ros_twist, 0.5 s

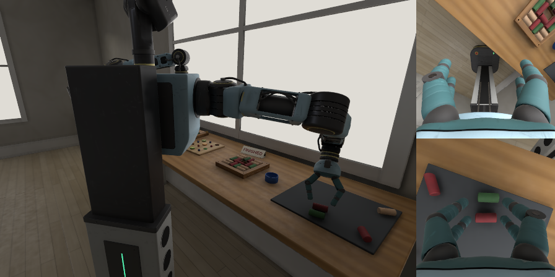R 146 -577 862, -47 17 -87, 33 94 0, 55, tips 19 -36 131, 19 35 131, -19 35 131, -19 -36 131. L 369 -8 1122, 0 0 -100, 0 -100 0, 112, tips 19 66 131, 19 -66 131, -19 -66 131, -19 66 131. Base. Camera -580 -334 1283, 93 20 -29, 21 -98 0

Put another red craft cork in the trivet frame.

right_twist: {linear: {x: 0.000, y: 0.000, z: -0.031}, angular: {x: 0.00, y: 0.00, z: 0.00}}
right_gripper: {position: 0.045}
right_thumb: {thumb_x: 0.000, thumb_y: 0.006, thumb_z: 0.001}
right_index: {index_x: 0.000, index_y: -0.009, index_z: -0.001}
right_middle: {middle_x: 0.000, middle_y: -0.009, middle_z: -0.001}
right_ring: {ring_x: 0.000, ring_y: 0.009, ring_z: -0.001}
left_twist: {linear: {x: 0.000, y: 0.000, z: 0.000}, angular: {x: 0.00, y: 0.00, z: 0.00}}
left_gripper: {position: 0.112}
left_thumb: {thumb_x: 0.000, thumb_y: 0.000, thumb_z: 0.000}
left_index: {index_x: 0.000, index_y: 0.000, index_z: 0.000}
left_middle: {middle_x: 0.000, middle_y: 0.000, middle_z: 0.000}
left_ring: {ring_x: 0.000, ring_y: 0.000, ring_z: 0.000}
cmd_vel: {linear: {x: 0.000, y: 0.000}, angular: {z: 0.000}}
